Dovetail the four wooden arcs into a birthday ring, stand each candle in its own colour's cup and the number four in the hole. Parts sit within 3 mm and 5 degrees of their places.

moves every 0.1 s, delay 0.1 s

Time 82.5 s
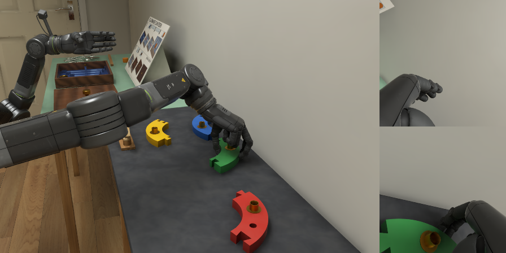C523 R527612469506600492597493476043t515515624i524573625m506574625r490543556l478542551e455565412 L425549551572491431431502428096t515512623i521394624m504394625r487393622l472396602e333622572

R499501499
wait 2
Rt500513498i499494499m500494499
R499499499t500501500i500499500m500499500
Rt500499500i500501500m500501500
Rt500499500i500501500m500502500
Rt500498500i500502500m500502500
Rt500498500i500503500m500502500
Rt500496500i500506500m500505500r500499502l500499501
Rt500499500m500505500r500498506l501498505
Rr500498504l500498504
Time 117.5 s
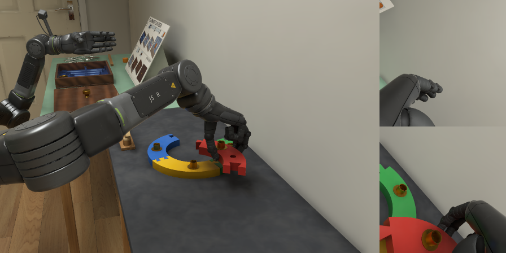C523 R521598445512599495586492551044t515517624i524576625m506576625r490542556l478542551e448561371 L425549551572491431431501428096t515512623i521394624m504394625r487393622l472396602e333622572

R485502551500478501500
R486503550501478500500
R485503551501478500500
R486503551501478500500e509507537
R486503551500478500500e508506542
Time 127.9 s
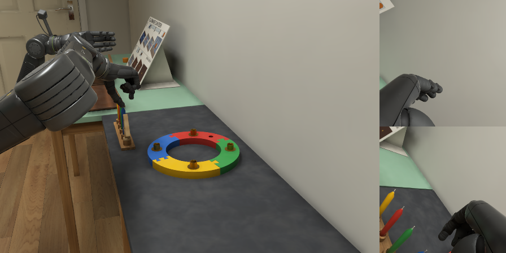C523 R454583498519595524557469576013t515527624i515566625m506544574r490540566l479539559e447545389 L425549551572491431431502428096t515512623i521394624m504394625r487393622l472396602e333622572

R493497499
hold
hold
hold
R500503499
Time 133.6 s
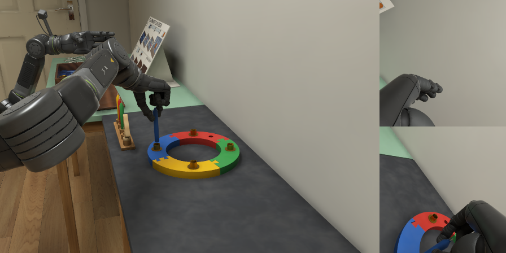C523 R477587475513598515566480572001t515536624i516559625m507545563r490543557l478541552e446554372 L425549551572491431431502428096t515512623i521394624m504394625r487393622l472396602e333622572

R499505499
R499505500
R499505499
R499505500
R499505499
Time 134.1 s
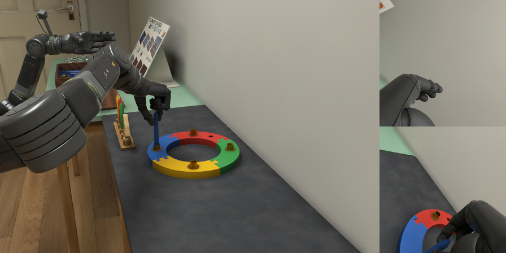C523 R477590475513598514567481572001t515536624i516559625m507545563r490543557l478541552e446555372 L425549551572491431431502428096t515512623i521394624m504394625r487393622l472396602e333622572

R499504499
R499503499
hold
hold
Rt501506498i501495498
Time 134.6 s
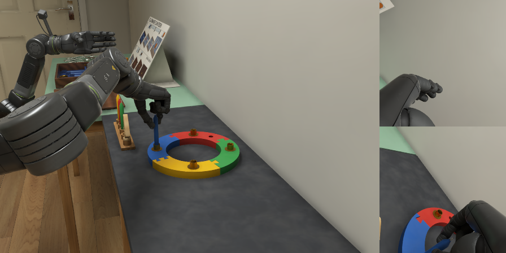C523 R477592475513598514566481572001t515536624i516559625m507545563r490543557l478541552e446555372 L425549551572491431431502428096t515512623i521394624m504394625r487393622l472396602e333622572

Rt500502499i500498499
Rt500499500i500501500
Rt500498500i500501500
Rt500498500i500502500
Rt500497500i500502500
hold
Rt500497500m500500502r500499502l500499502
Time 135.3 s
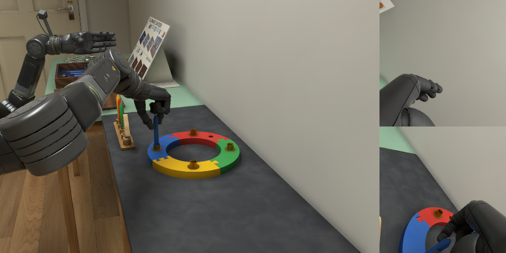C523 R477593475513598514566481572005t515533624i516562625m507545563r490543557l478541552e446556372 L425549551572491431431502428096t515512623i521394624m504394625r487393622l472396602e333622572

Ri499500500m500497504r500498506l501498505
Rt500498500i499500500m500499507r500499504
Rm500500504r500497504
Rm500500503r500498503l500500502
Rm499500502r500499503
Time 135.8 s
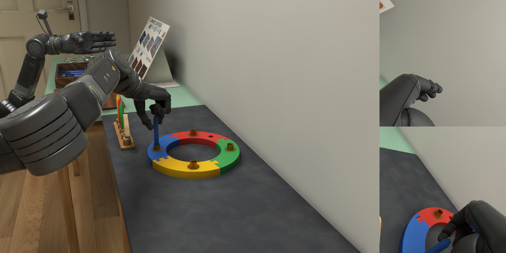C523 R477592475513598514566481572008t515531624i515563625m507544569r490540562l479539556e446556372 L425549551572491431431502428096t515512623i521394624m504394625r487393622l472396602e333622572

Rr500501503l500500502
R500497499t500497500i500503500m500500502r500500502
R500492499m500500502r500500502l500500502
R498485501m500500502r500500501
R496478503m500500502e497488505
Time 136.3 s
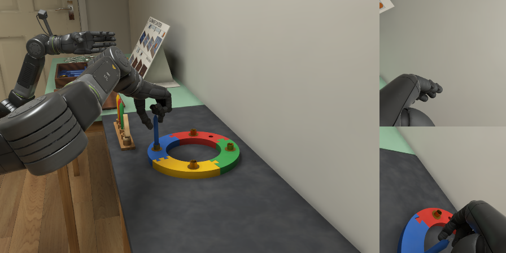C523 R477591475513598514567481572011t515528624i515565625m506543572r490540566l478539559e446555372 L425549551572491431431502428096t515512623i521394624m504394625r487393622l472396602e333622572

R491476508501499499500m500501502
R484477515502498498500
R474484525503496498500
R465490535504495497500
R459497541504494497500e502486532
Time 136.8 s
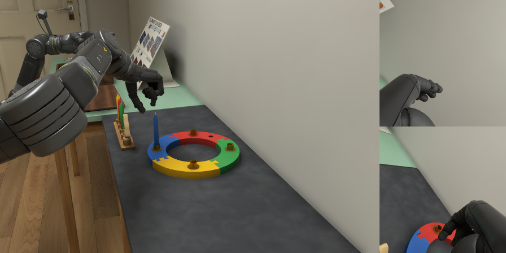C523 R470582482514598517564478574012t515528624i515566625m506544574r490540566l478539560e446550376 L425549551572491431431502428096t515512623i521394624m504394625r487393622l472396602e333622572

R456500544505494496500e501485536
R458501542505494496500e501488538
R462501538505495497500e501491535
R470501529504496498500e500494529
R479501520503497499500
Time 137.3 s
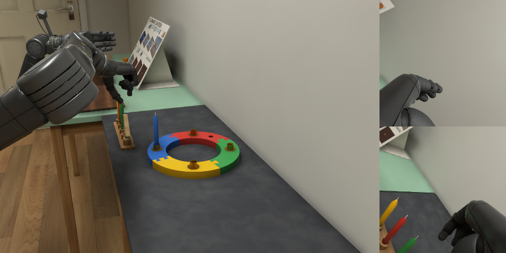C523 R452582503518595525555469577012t515528624i515566625m506544574r490540566l478539560e446544392 L425549551572491431431502428096t515512623i521394624m504394625r487393622l472396602e333622572

R488500510502498499500
R494499504
hold
hold
hold
hold
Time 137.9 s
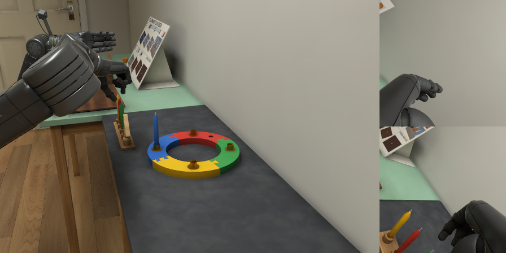C523 R448582507518594527553467578012t515528624i515566625m506544574r490540566l478539560e446543398 L425549551572491431431502428096t515512623i521394624m504394625r487393622l472396602e333622572

hold
R501499498
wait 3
R500503500
R500508501499500500500
R500515501
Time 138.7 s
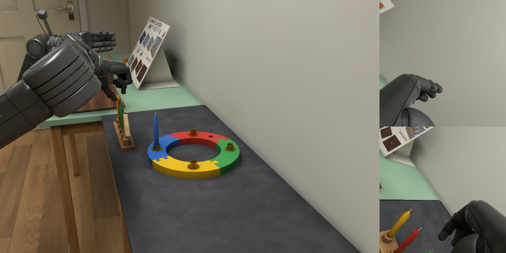C523 R448583507518594527553467578012t515528624i515566625m506544574r490540566l478539560e446543398 L425549551572491431431502428096t515512623i521394624m504394625r487393622l472396602e333622572

R500519501
R500521500
R500520499t500502500i500498500e504507503
R500516499t500503500
R499511499t501507499i501494499m500500497r500500498l501500498
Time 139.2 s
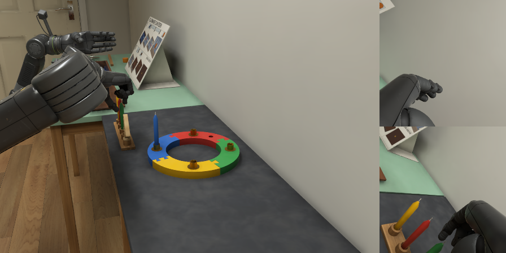C523 R448592508518595526553468578012t515528624i515566625m506544574r490540566l478539560e449547400 L425549551572491431431501428096t515512623i521394624m504394625r487393622l472396602e333622572

R499506499t500499500i499500500m500499500r500501500l501500500
Rt500503499i500496499m500500499r500500499l500500499
Rt499498501i499501501m500500502r500500501l500500501
Rt500502500i500498500m500501500
Rt500499501i500501501m500500501
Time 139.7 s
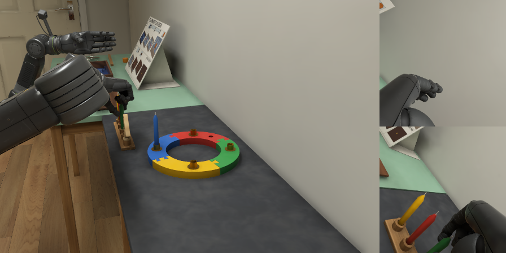C523 R448595508518595526553468578006t515532624i515562625m506543573r490540565l479539559e449548400 L425549551572491431431502428096t515512623i521394624m504394625r487393622l472396602e333622572

Rt500504500i501495500
Rt500504500
Rt500505500i500494500
Rt500501500i500499500
Rt501505498i501495498m500500499r500500499l500500499
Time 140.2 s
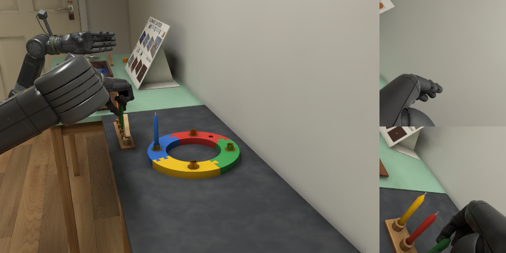C523 R448595508518595526553468578003t515534625i516559626m507543574r490540566l479539560e449548400 L425549551572491431431502428096t515512623i521394624m504394625r487393622l472396602e333622572

Rt501508497i502491496m500500497r500500497l501500497
Ri501492497
R500499499498500501500t501509498i501492498m500500497r500500497
R501498500496500502500m500500497r500500497l501500497
R502495501495500503500m500500497
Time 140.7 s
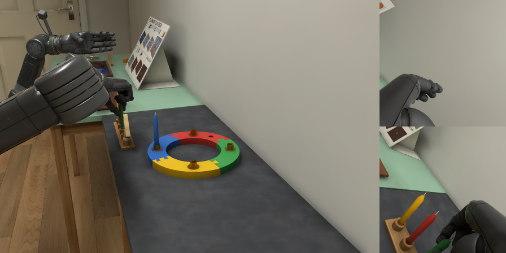C523 R448595508518595526553469579001t515534624i516558625m507544571r490540563l479539557e449547400 L425549551572491431431502428096t515512623i521394624m504394625r487393622l472396602e333622572

R501492501495500504500m500500497r500500497
R500488500496500503500m500500497r500500497l500500498
R500486499498500502500
R500486499m500500497r500501497l500501498
R500489499
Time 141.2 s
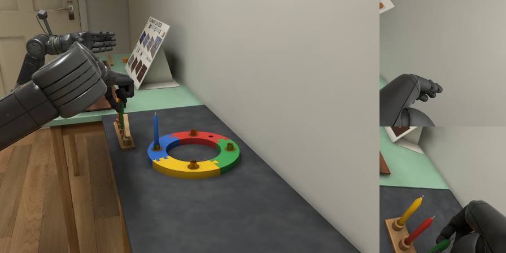C523 R449592509513597519555477580001t515535624i516558626m507544567r491540559l479539553e448545402 L425549551572491431431502428096t515512623i521394624m504394625r487393622l472396602e333622572

Rm500500497l500501499
R499497499m500501498r499501499l500501499
hold
hold
R505499496500501500500r500502499l500501499
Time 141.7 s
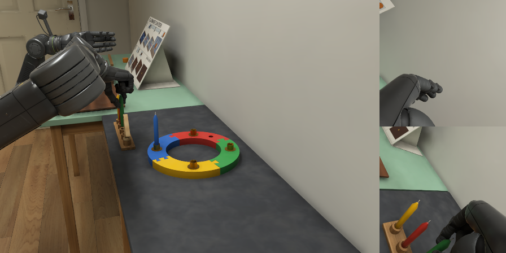C523 R449589509513597519555477580002t515535624i516558626m507545563r490541557l479541551e447544402 L425549551572491431431502428096t515512623i521394624m504394625r487393622l472396602e333622572

R512498494
R523498489500503500500e501502489
R533497485500504500500
R544496480500506500500
R552495477500506500500
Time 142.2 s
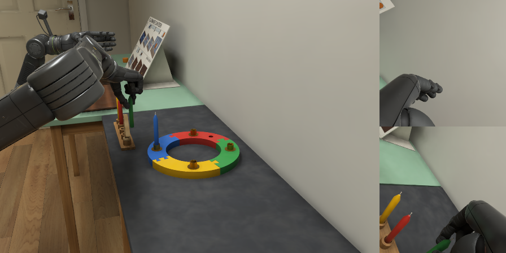C523 R458588505513597518558477578002t515535624i516558626m507545563r490543556l478542550e448545398 L425549551572491431431502428096t515512623i521394624m504394625r487393622l472396602e333622572

R556495475500507500500
R558495475500507500500e503510483
R558495475500507500500e502508487
R558495475500507500500
R557495475500507500500
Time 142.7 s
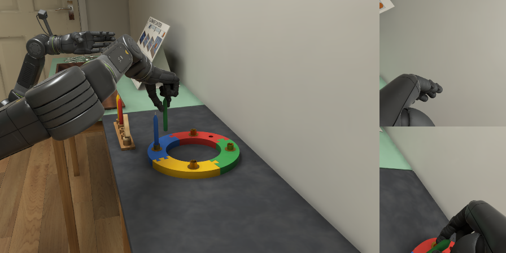C523 R485587493515598516566478571002t515535624i516558626m507545563r490543556l478542550e449550389 L425549551572491431431502428096t515512623i521394624m504394625r487393622l472396602e333622572

R558495475501507500500
R557495475501507500500
R556496475500507499500e504507505
R553496477500507499500e504505509
R549498479500506499500e504506511
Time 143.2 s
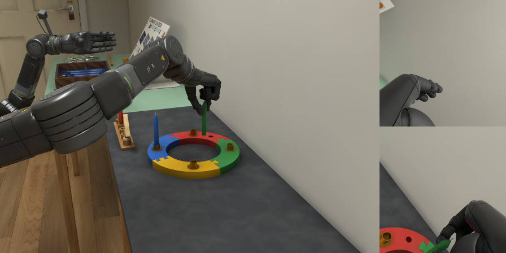C523 R512585481516598515574478563002t515535624i516558626m507545563r490543556l478542550e451555388 L425549551572491431431502428096t515512623i521394624m504394625r487393622l472396602e333622572

R538500483500505500500
R528503487500504500500
R516502493
R507501496
R500501499
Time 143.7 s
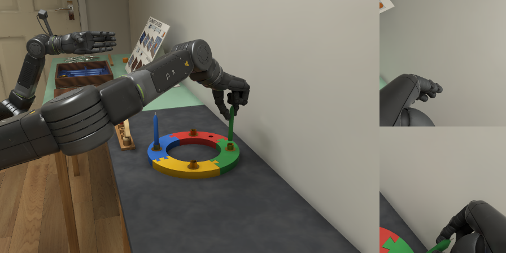C523 R527586474517598514578478558002t515535624i516558626m507545563r490543556l478542550e453558391 L425549551572491431431502428096t515512623i521394624m504394625r487393622l472396602e333622572

hold
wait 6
R498498500
hold
hold
hold
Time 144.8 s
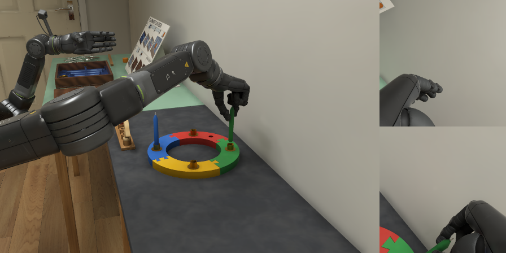C523 R527586474517598514578478558002t515535624i516558626m507545563r490543556l478542550e453558391 L425549551572491431431502428096t515512623i521394624m504394625r487393622l472396602e333622572

hold
R499500499
R499502499
R499504499
R499504499
R499505499
R499505499
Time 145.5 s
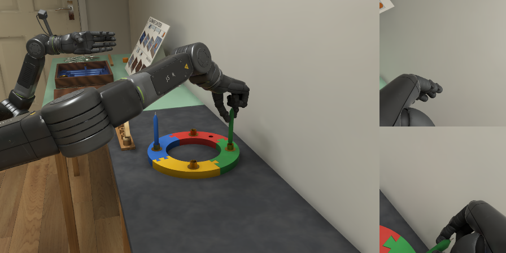C523 R527588474517598514578478558002t515535624i516558626m507545563r490543556l478542550e453559391 L425549551572491431431502428096t515512623i521394624m504394625r487393622l472396602e333622572

R499505499
R499505499
R499505499500500499500
R499505499
R499504500
